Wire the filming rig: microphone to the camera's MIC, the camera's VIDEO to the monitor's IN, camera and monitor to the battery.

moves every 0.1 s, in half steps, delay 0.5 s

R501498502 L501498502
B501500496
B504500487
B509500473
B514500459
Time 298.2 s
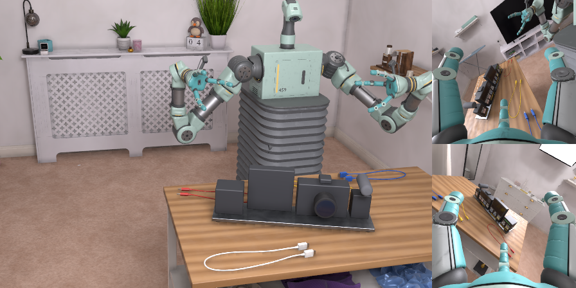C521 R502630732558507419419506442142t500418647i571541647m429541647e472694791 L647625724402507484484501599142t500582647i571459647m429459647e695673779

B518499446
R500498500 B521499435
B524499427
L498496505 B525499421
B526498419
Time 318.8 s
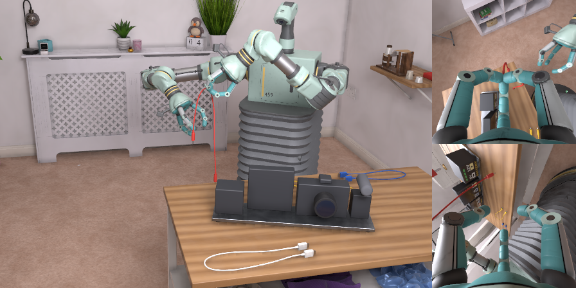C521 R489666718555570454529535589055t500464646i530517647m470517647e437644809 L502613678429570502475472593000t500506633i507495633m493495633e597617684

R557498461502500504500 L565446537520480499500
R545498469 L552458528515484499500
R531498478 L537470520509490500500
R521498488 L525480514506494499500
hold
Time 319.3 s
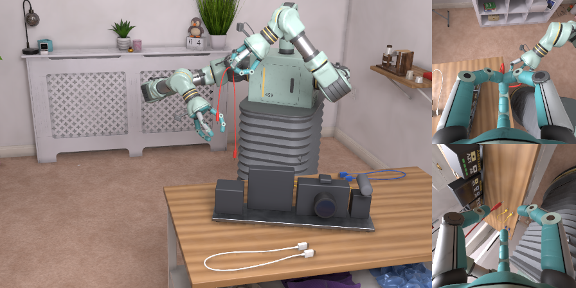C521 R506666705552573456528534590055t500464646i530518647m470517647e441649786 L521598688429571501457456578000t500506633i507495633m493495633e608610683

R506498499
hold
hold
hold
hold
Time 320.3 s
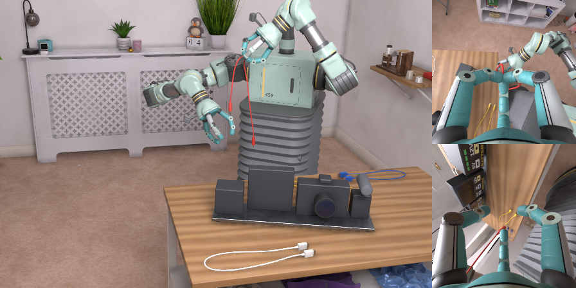C521 R512666701551574456527534590055t500464646i530518647m470517647e443650778 L529592692429571501451450571000t500506633i507495633m493495633e612605683

hold
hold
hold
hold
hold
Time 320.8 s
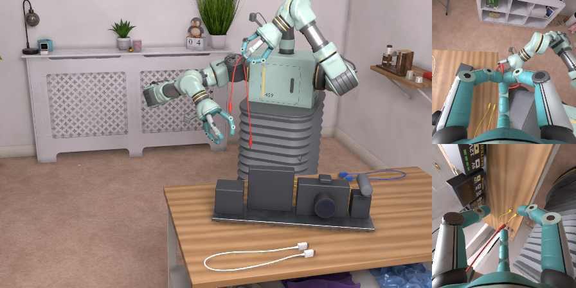C521 R512666701551574456527534590055t500464646i530518647m470517647e443650778 L529592692429571501451450571000t500506633i507495633m493495633e612605683

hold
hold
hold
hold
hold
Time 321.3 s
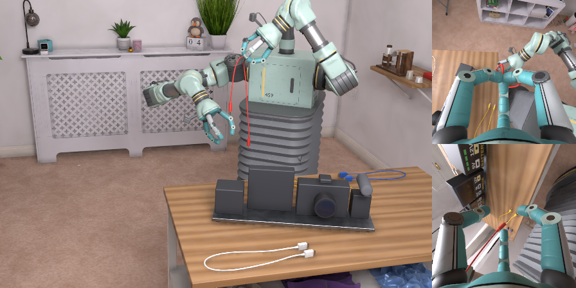C521 R512666701551574456527534590055t500464646i530518647m470517647e443650778 L529592692429571501451450571000t500506633i507495633m493495633e612605683

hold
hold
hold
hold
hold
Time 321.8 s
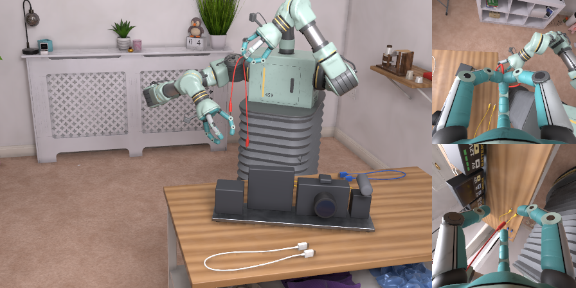C521 R512666701551574456527534590055t500464646i530518647m470517647e443650778 L529592692429571501451450571000t500506633i507495633m493495633e612605683

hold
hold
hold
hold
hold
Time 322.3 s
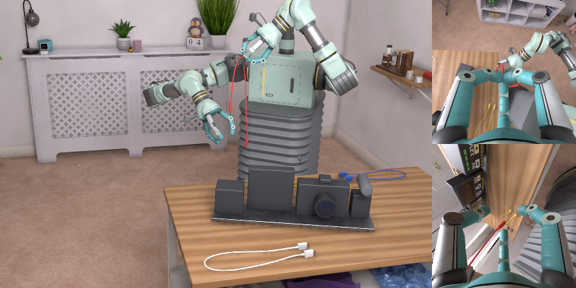C521 R512666701551574456527534590055t500464646i530518647m470517647e443650778 L529592692429571501451450571000t500506633i507495633m493495633e612605683

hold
R514498502505500502500t500505500i496498500m504498500
R529498504510498502500
R550498506515496504500t500505500i496498500m504498500
R566500507520494504500t500505500i496498500m504498500
R578500508525492505500t500501500i499500500m501500500
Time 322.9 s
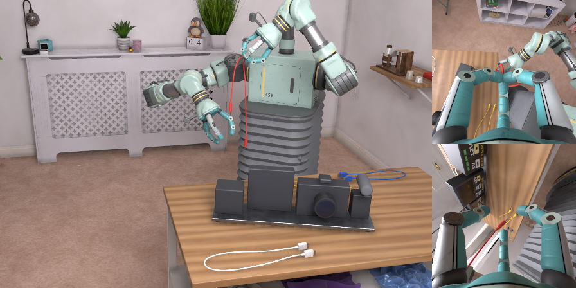C521 R512666701551574456527534590055t500464646i530518647m470517647e443650778 L529592692429571501451450571000t500506633i507495633m493495633e612605683

R582502508525492505500t500509497i488493495m512493495
R580504505525492505500t500502500i498498500m502498500
R573506499523492506500t500508497i490494496m510494496
R564510490521494505500t500497501i503502502m497502502 L504496503
R552514483517496503500t500497502
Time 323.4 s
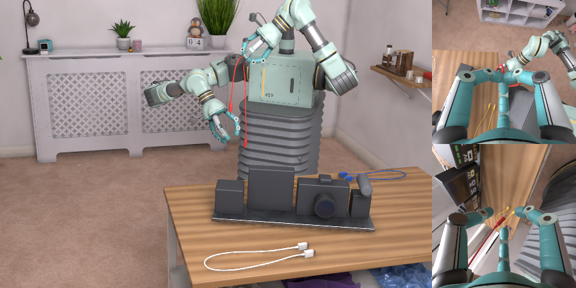C521 R521667702551579465524525594042t500471646i525515647m475515647e446647769 L529592692429571501451450571000t500506633i507495633m493495633e612605683

R540516482513496503500t500496502
R528514484510498502500
R517508489
hold
hold
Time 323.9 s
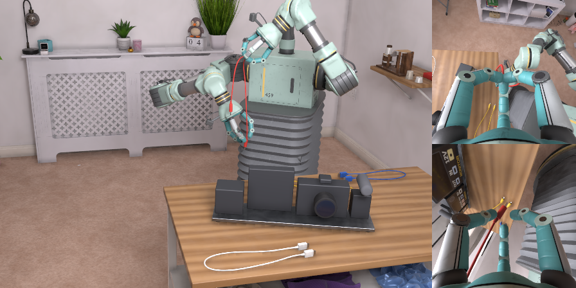C521 R534669701550585481519511597032t500474646i520512645m480512645e454643754 L529592692429571501451450571000t500506633i507495633m493495633e612605683

hold
hold
hold
hold
hold
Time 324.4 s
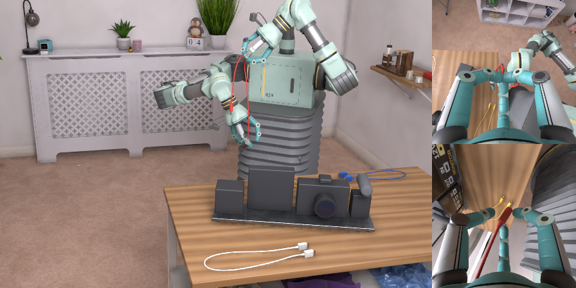C521 R538671699549586485518507598036t500473646i522513646m478513646e458643750 L529592692429571501451450571000t500506633i507495633m493495633e612605683

hold
R497494499
R491492495
R486490494
R484490495
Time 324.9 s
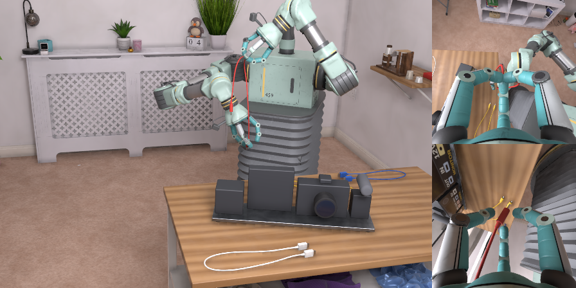C521 R538671699549586485518507598036t500473646i522513646m478513646e458643750 L529592692429571501451450571000t500506633i507495633m493495633e612605683

R488492495
hold
hold
R501498502
hold
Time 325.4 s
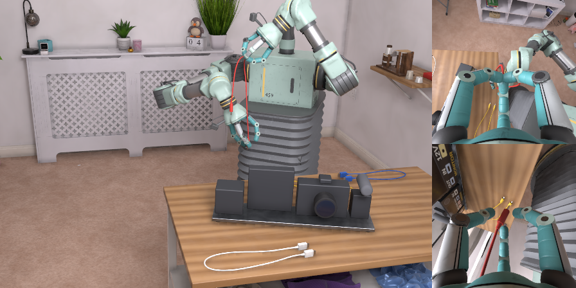C521 R536670698549586485518507598036t500473646i522513646m478513646e457642751 L529592692429571501451450571000t500506633i507495633m493495633e612605683

hold
hold
hold
hold
hold
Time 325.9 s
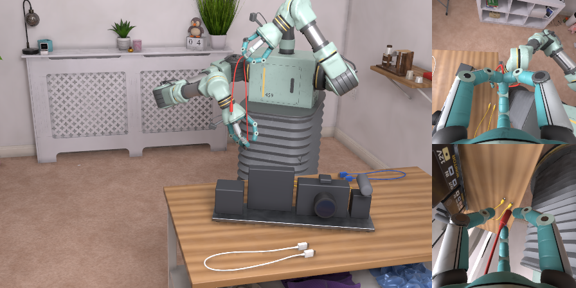C521 R535670698549586485518507598036t500473646i522513646m478513646e457642751 L529592692429571501451450571000t500506633i507495633m493495633e612605683

hold
R496496502501500506500
R493494504502500513500
hold
R496494502500498509500
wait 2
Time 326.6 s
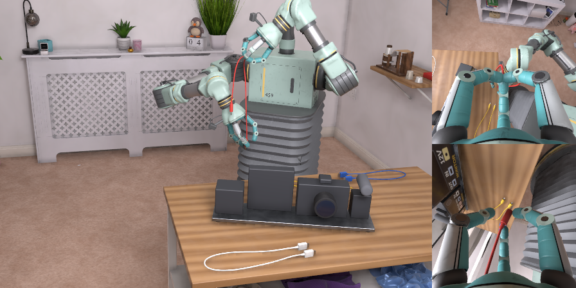C521 R535670698549586485518507598036t500473646i522513646m478513646e457642751 L529592692429571501451450571000t500506633i507495633m493495633e612605683

hold
hold
R499498503502502504500t500505500i497498500m503498500
R497498504501502506500
Rt500505500i496498500m504498500
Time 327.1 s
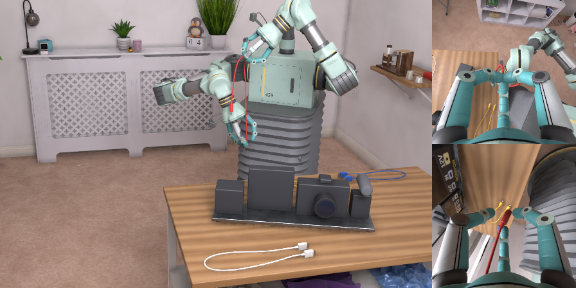C521 R533670698544589485517508598036t500473646i522513646m478513646e457639750 L529592692429571501451450571000t500506633i507495633m493495633e612605683

R499498503500500504500t500505500i496498500m504498500
Rt500505500i496498500m504498500
Rt500505500i496498500m504498500
R501496502t500505500i496498500m504498500
Rt500505500i496498500m504498500
Rt500505500i496497500m504497500
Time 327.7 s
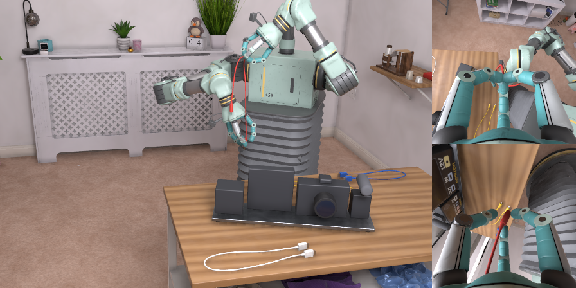C521 R533670698541590486518508598026t500480647i518511646m482511646e457638749 L529592692429571501451450571000t500506633i507495633m493495633e612605683

Rt500505500i496497500m504497500
Rt500503500i496497500m504497500
Rt500503498i497498498m503498498
Rt500508495i490494493m510494493
Rt500514492i483490489m517490489
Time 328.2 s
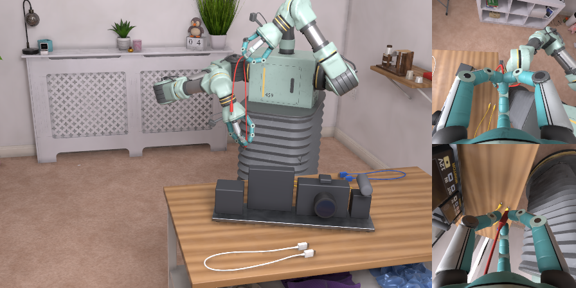C521 R533670698541590486517508598012t500488647i513508647m487508647e457638749 L529592692429571501451450571000t500506633i507495633m493495633e612605683

Rt500515491i482490488m518489488
Rt500514492m517489489
Ri483491489
hold
B499503501
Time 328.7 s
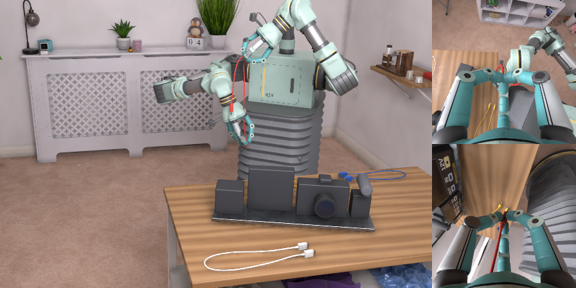C521 R533670698541590486518508598007t500490646i511506646m490507646e457637749 L529592692429571501451450571000t500506633i507495633m493495633e612605683

B494513503
B488527507
B482542510
B478552513
B475558515
B475558515
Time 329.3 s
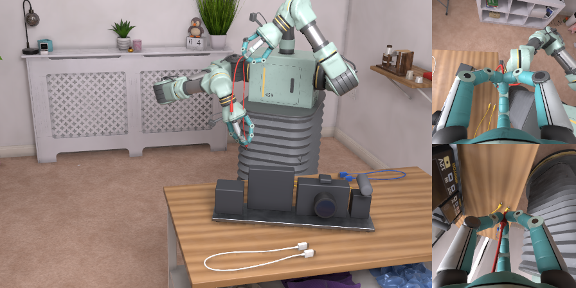C521 R533670698541590486517508598007t500490646i510506646m490507646e459637749 L529592691430571501450450571000t500506633i507495633m493495633e614605683

B477553514
B481544511
B486532508
B492518505
Rm516488489
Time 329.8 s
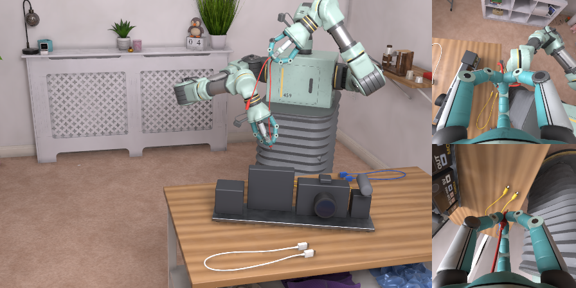C521 R563670698541590488513508599007t500490646i510506646m490507646e489637745 L560592691429571498448450569000t500506633i507495633m493495633e646605686

hold
hold
hold
hold
hold
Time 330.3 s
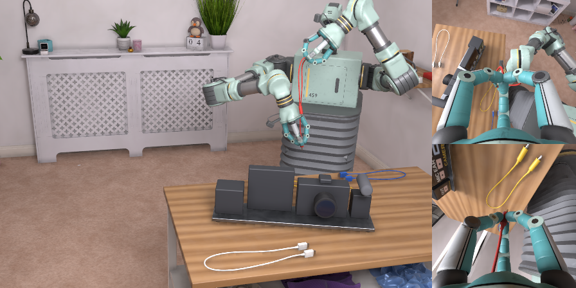C521 R585670698541590489510508599007t500490646i510506646m490507646e505638744 L582592691429570496446450568000t500506633i507495633m493495633e664605689

hold
hold
hold
R507498496496504491500 L513502494496502497500
R513500491491510482500 L530504483495504494500
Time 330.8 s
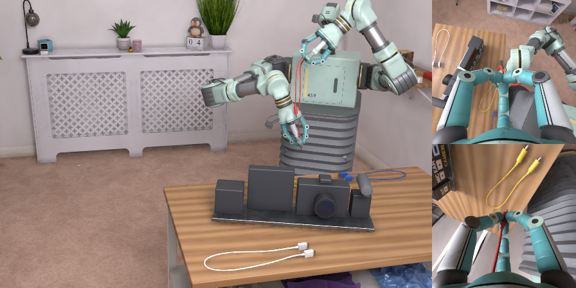C521 R584670698542590489510508599007t500490646i510506646m490506646e505637744 L581592691430571496446450568000t500506633i507495633m493495633e664605689

R522502482485516470500 L548510467490506489500
R531506476480522459500 L564514453486508485500
R539508467473528446500 L580520440481512480500
R547510464470532439500 L591524431478514478500
R549512460467534438500 L596528428477514476500e577488507
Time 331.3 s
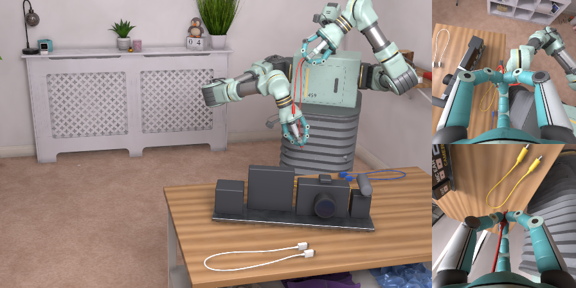C521 R584670698543589488511508599007t500490646i510506646m490506646e505639745 L581592691430571495446451568000t500506633i507495633m493495633e665605688

R552514456464530444500 L595530426477514476500e571490507
R552516456458526460500 L585536429479514475500
R554520456454520480500 L573540431480514477500
R555524457452514506500 L558546436481514476500
R557528456450508529500e581568484 L545552442482514478500
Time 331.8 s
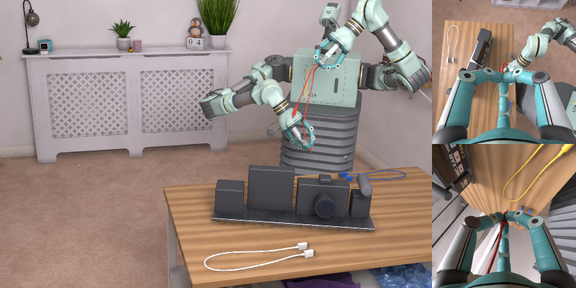C521 R591671691564569467531516594007t500490646i510506646m490506646e504660753 L595596680438578492446465576000t500506633i507495633m493495633e679602689

R556530455448504548500e582548468 L533556446485514478500
R556532455445502561500 L526558449486512480500
R556534455446502567500 L522560449486512480500
R557536456445502570500 L522560449486512480500
R557534456445502570500 L521560452486512480500
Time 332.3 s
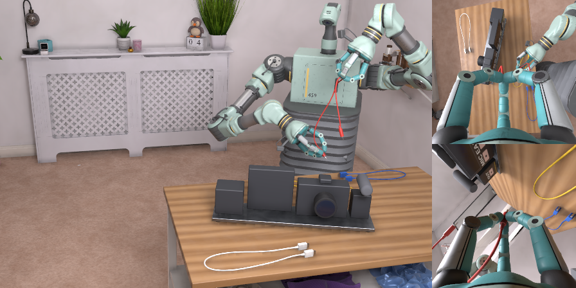C521 R602674682569543442548534581007t500490646i510506646m490506646e517682758 L610604666450585486450485585000t500506633i507495633m493495634e689601690

R557536456445502570500 L521560452487512482500
R554536456445502570500 L521558452487512482500
R555536457447502569500 L518560451486512480500
R551534459450502565500 L507560456488512479500
R546532462453502559500e560508486 L491564464488512479500e471526490
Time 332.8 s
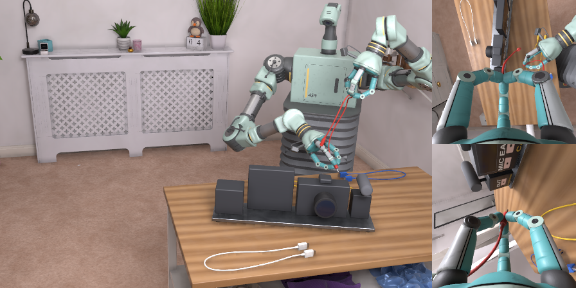C521 R612682672550544425525575561007t500490646i510506646m490506646e532688750 L615616655461590481456500590000t500506633i507495633m493495634e691604690

R535528467460500549500e547506488 L463566476488512479500
R526524471467500541500 L437570486488512479500
R515518477477500529500m515487489 L408572499488514479500
R508514480484500521500i483490489m517490489 L385574508488514479500
R504512485489500514500 L381576508490512480500
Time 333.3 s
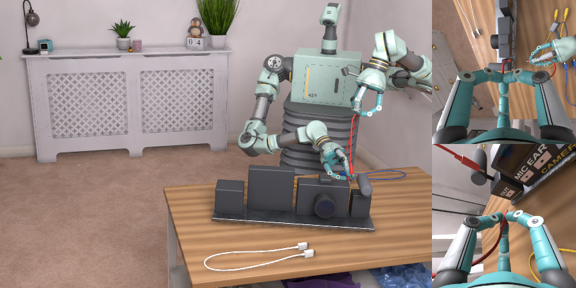C521 R622689663531533411486594530007t500490646i510506646m490506646e546690746 L619629645471593476465513593000t500506633i507495633m493495634e690607689

R500510487492500511500 L391576500491510482500
R498512487493500508500 L417574485493508486500
R498510487493500508500 L443572470493506490500
R498512487493500508500 L472572453
R498510487493500508500 L495570440
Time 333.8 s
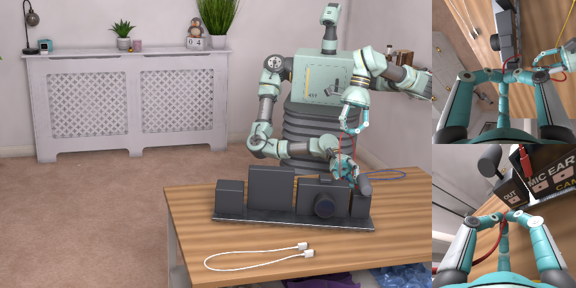C521 R627694657524522406463592512006t500490646i510506646m490507646e551691745 L605643643481594471476524594000t500506633i507495633m493495634e674611687

R498510487493500508500 L508564436
R497508490495500507500 L512556438
R498506492496500506500 L511544450
R498504496496500504500 L508532462
R499500498 L505520478
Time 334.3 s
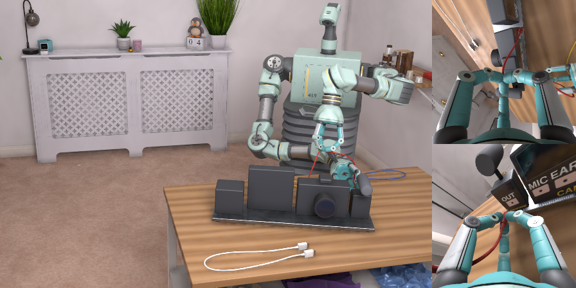C521 R627696654523519405457590508006t500490646i510506646m490507646e552690744 L591658638488594468482530594000t500506633i507495633m493495634e660618687

L504508489
hold
hold
hold
hold
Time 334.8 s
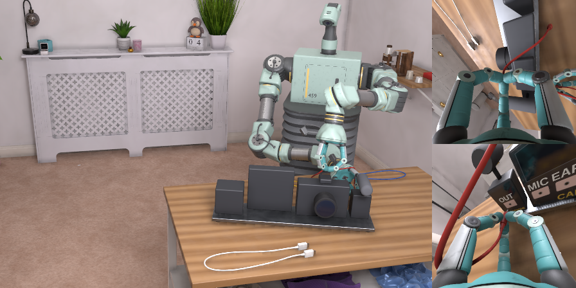C521 R626698651522517404453588505006t500490646i510506646m490507645e552690744 L593668627488594468482530594000t500506633i507495633m493495634e657623687

hold
hold
hold
hold
hold
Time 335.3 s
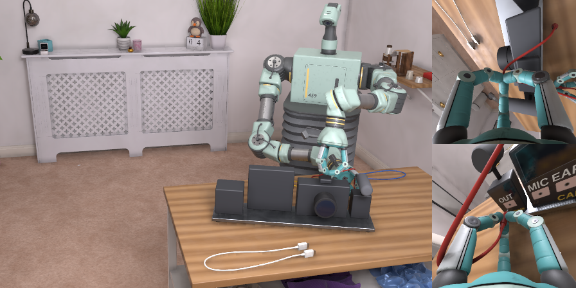C521 R626698651522516404453588504006t500490646i510506646m490507645e552690743 L593669626488594468482530594000t500506633i507495633m493495634e657623687

R499500494496502502500 L500500504
R497504486492502502500 L500502504
R497506481490504503500 L500504504
R498506483487504502500 L500506504
R500502487 L500506504
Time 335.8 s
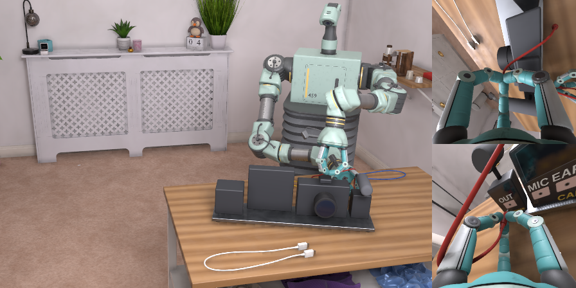C521 R626698651522516404453588504006t500490646i510506646m490507645e553690743 L594669626488594468482530594000t500506633i507495633m493495634e657623687

R498500487 L500506504500502500500
R496496488 L500506504
R496496488 L500506504
R496496488 L500506504
R496496488 L501504506
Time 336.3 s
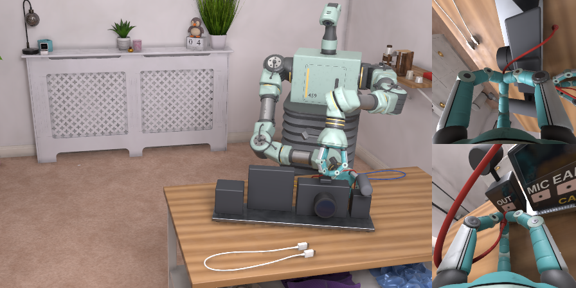C521 R626699648520511403452588500006t500490646i510506646m490507645e555691743 L593670626488594468482530594000t500506633i507495633m493495634e657624687

R498496492
hold
L501500502
hold
hold
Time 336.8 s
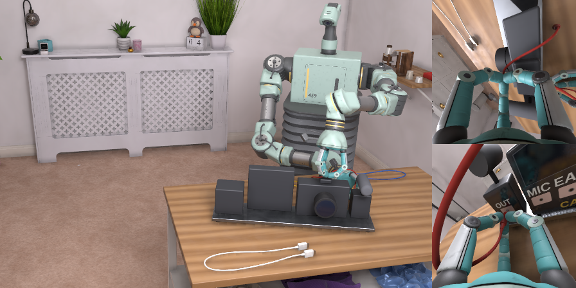C521 R626699646520510403452588499006t500490646i510506645m490507645e556690743 L593672626487594468483530594000t500506633i507495633m493495634e657625687

hold
hold
hold
L497498504
hold
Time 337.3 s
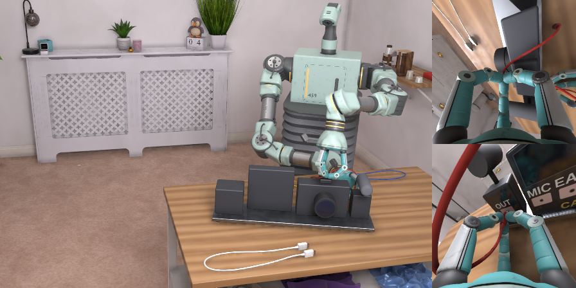C521 R626699646520510403452588499006t500490646i510506645m490507645e556690742 L594672626487594468483530594000t500506633i507495633m493495634e657625687

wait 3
R497496495t500516491i480489487m520488487 L501508502t500485487i480512481m520512480
R498496492i480488486m521487486 L501518502t500485488i481512482m519512481
R497496490t500517490 L501532502t500486489i482511483m519511482
R498496487 L503538501i482511484m518511483
R498496483 L501532502t500487489
R497496477 L503534501t500487490i483511485m517511484
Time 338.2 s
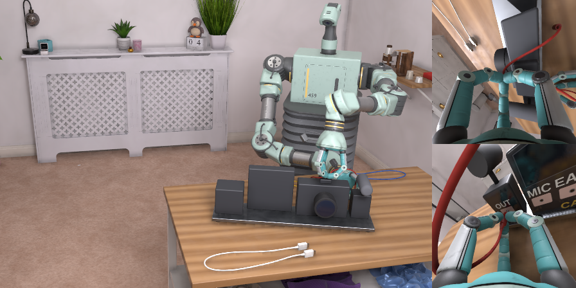C521 R626699646520510403452588499006t500490646i510506645m490507645e556690742 L593672627487594468483530594000t500506633i507495633m493495634e657625687

R497498470 L502534499
R495498467
hold
R497496470
hold
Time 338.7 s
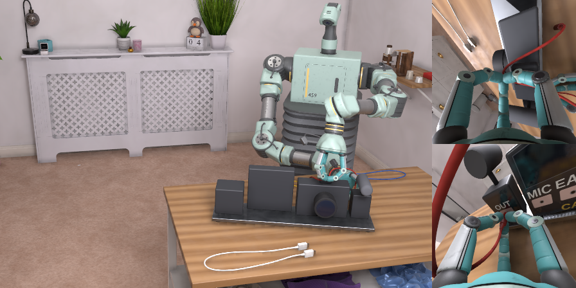C521 R625699645520510403452588499006t500490646i510506645m490506645e556689742 L593675627486594468483530594000t500506633i507494633m493495634e657627687

hold
hold
R497494486 L502524499
R498494492 L502514499
R499494498 L502500499m517511484
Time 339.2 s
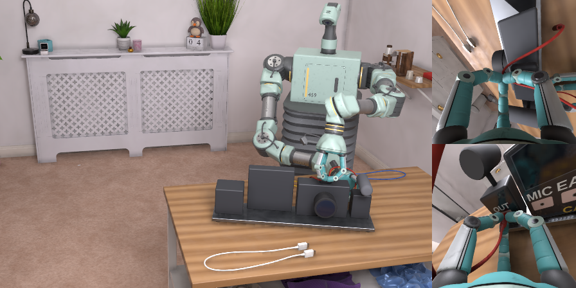C521 R625700643520510403452588499006t500491645i510506645m489507645e557688741 L593675627486594469483529594000t500505633i507494633m493494634e656628687

R500494504 L502486499
R500494504 L502476499
R500494504 L502470499
L502470504
hold
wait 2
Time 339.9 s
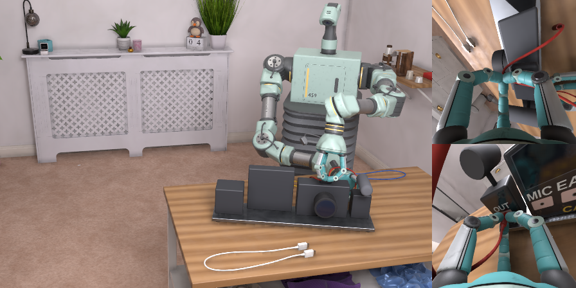C521 R625700643520510403452588500006t500491645i510506645m489507646e556689741 L593675626487594469483529594000t500506633i507494634m493495634e657626687

hold
hold
hold
R498494505 L500496504
R498492505
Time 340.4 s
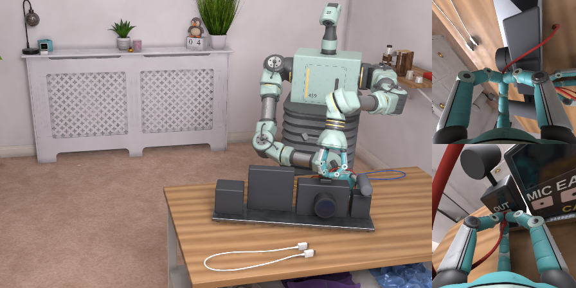C521 R625700643520510403452588500006t500491645i510506645m489507646e556689741 L593671626487594468483530594000t500506633i507495634m493495634e657624687

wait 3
R498494505500500500500t500512492i483490488m518488487 L502484508
R498492505502500499500t500497498i498498496m503497495 L503472510
R500492504504500500500t500480501i515508501m486507500 L506460513
R500492504506500499500t500474502i521511502m480510501 L506456517501498502500
R499494507508500498500t500475502i521511503m480511502 L510452524503498505500
R498496510511500499500t500483500i511506501m489506501 L511448532504494507500
R499494516511500499500t500490499m496502500 L515442539505494511500
R497492526511500499500t500495500i504502501 L514438547507492514500
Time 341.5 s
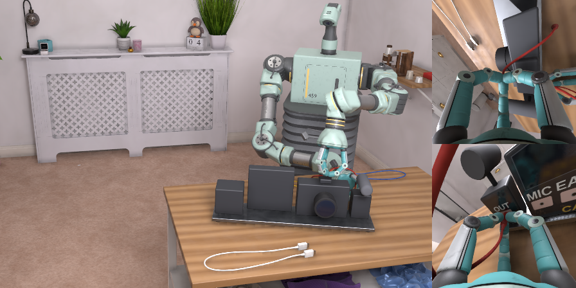C521 R625699643520511403452588500009t500489644i510507644m488508645e556688741 L594669627487594468483530594000t500506633i507495634m493495634e658622687

R494486541512500496500t500499500i501501500m501500500 L512438552511490517500
R485482554515502495500t500501501 L510440555512488521500
R474474569518502491500t500503501 L510446560513484522500
R463468579521502488500t500504500 L510452562515482526500e546512498
R449458586527502482500t500504500 L511458564519482529500
